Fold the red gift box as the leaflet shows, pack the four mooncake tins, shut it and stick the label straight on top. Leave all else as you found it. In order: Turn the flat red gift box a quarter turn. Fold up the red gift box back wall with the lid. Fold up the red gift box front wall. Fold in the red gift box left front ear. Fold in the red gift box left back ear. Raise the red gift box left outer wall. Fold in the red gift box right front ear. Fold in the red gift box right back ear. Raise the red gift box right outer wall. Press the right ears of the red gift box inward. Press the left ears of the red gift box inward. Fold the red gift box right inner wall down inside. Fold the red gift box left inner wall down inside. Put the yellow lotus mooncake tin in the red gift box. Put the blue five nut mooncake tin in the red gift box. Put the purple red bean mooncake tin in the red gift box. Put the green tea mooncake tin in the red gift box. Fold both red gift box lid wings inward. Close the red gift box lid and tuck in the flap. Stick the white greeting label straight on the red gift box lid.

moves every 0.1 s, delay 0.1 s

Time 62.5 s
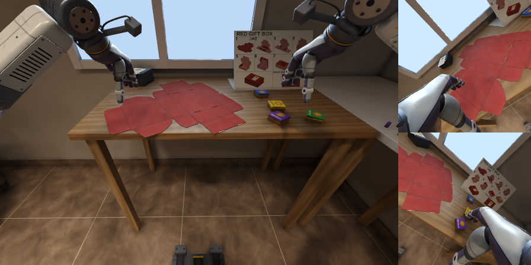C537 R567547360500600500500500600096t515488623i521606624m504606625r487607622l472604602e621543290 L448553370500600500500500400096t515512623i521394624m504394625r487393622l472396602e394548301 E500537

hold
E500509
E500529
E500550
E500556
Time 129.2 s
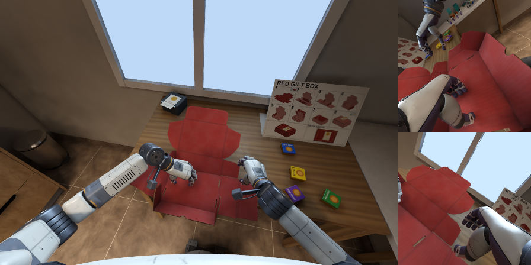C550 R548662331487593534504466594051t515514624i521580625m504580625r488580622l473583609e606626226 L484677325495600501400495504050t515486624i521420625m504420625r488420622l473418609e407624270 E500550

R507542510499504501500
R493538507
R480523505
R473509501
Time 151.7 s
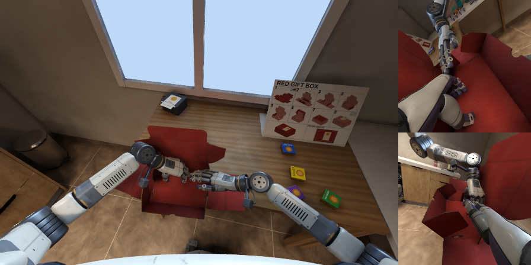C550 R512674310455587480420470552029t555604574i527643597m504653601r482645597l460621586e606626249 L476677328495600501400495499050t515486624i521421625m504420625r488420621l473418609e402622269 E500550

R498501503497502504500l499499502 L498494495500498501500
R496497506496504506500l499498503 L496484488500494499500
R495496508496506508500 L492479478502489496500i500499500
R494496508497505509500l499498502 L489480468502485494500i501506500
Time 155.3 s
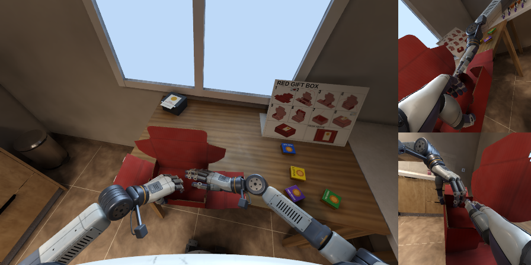C550 R505672310444580479427465559029t555604574i527643597m504653601r482645597l461621587e602629247 L477662306519597515421524443053t515488624i521420625m504420626r488420621l473418609e393622227 E500550

R502517498507499495500l497495504
R502518500511499494500l497496504
R503517501513499494500
R503516502513498494500l499497504
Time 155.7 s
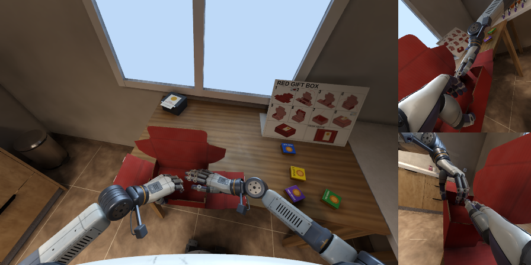C550 R506675311448585489425461553029t555604574i527643597m504653601r482645597l458621586e602629245 L477662306519597515421524443052t515487624i521420625m504420626r488420621l473418609e393622226 E500550

R503516503514498494500 Lt499495500
R503515504514499494500
R503513503513499494500
R502511501507499496500t502499500l501497503 Lt499496500
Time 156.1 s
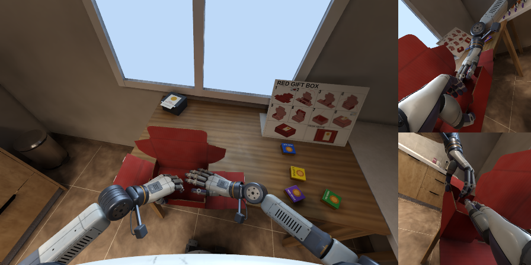C550 R507679314456589510420456542029t555604574i527643597m504653601r482645597l457621587e601630242 L477662306519597515421524443049t515485624i521420625m504420626r488420621l473418609e393622226 E500550

Rt502499501l502498503 Lt499498500
Lt499499500
Rt502499501l502499501 Lt499500500
Rt500500501l503499501 Lt500502500
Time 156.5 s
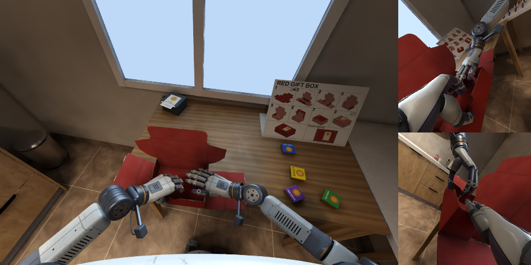C550 R507679315458590514419456540029t555604574i527643597m504653601r482645597l458621588e602630242 L477662306520597515421524443047t514483624i521420625m504420626r488420621l473418609e393622227 E500550

R500510497500500499500l503499501 Lt501503500
R501509498503500499500l503500500 Lt501503500
R501509501506500499500t500499501l502500499
R501509502505500499500l501501498
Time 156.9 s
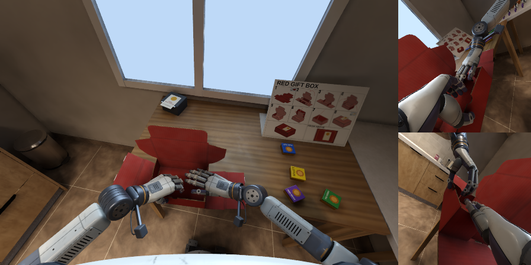C550 R507679315458589517419455538029t556604574i527643597m504653601r482645597l461620589e602630242 L477662306519597515421524443050t515485624i521420625m504420626r488420621l473418609e393622227 E500550

Rt500499502l500502497
Rl499502496
R501509500500499499500l499502495
Rl499502495
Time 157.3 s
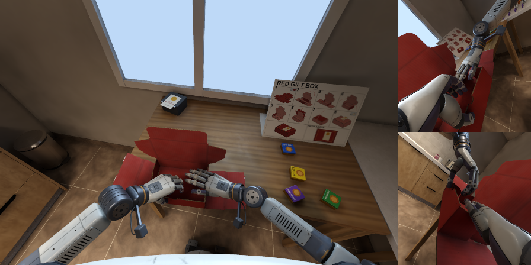C550 R507679316458589520419454537029t556604574i527643597m504653601r482645597l462620589e602630242 L477662306519597515421524443050t515486624i521420625m504420626r488420621l473418609e393622227 E500550

Rt500499502l499502495
R501509501501500499500l499501498
Rl499501500
Rt500499501
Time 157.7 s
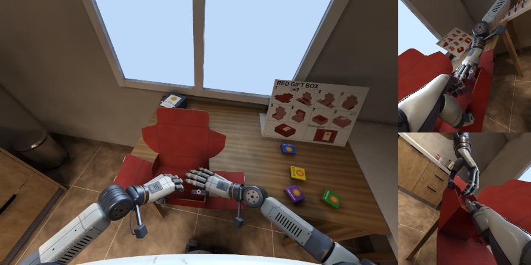C550 R507679316458589520419454537030t557603574i527643597m504653601r482645597l461623584e602630241 L477662306519597515421524443050t515486624i521420625m504420626r488420621l473418609e393622227 E500550

hold
R500510500499500500500t499499501l500499501
R500511497496500500500t500499502l499500500
R500511494492499500500t499500502
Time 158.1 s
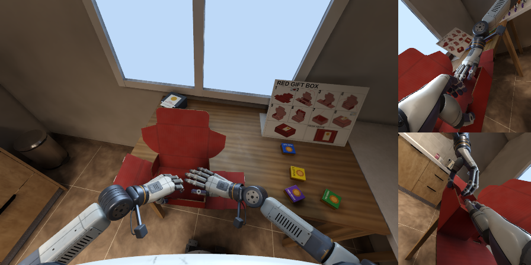C550 R507679316458589520419454537029t555604574i527643597m504653601r482645597l460623584e602630241 L477662306519597515421524443050t515486624i521420625m504420626r488420621l473418609e393622227 E500550

R500512493490499500500t499500501l499501500
R500512494490499501500t501499501
R500512497t499500501l500498503
R500510499496500500500t503498501l500497504
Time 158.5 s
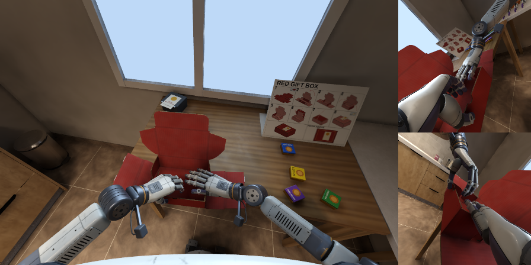C550 R507679314457590510420457541029t554604575i527643597m504653601r482645597l460625583e602630243 L477662306519597515421524443050t515486624i521420625m504420626r488420621l473418609e393622227 E500550

Rt502499501l500497503
Rl500498502
Rl501498502
R500510497497499500500t502499501l501500500
